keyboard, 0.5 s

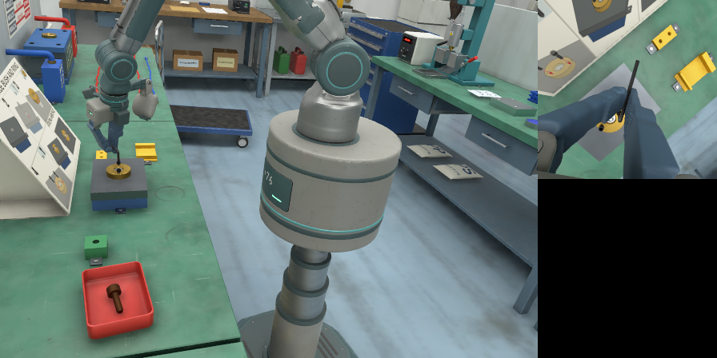R -354 506 1041, -16 97 20, 63 -6 78, 4. Camera 620, 5 47 88, 99 -12 0

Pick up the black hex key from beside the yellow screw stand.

> f3 x4
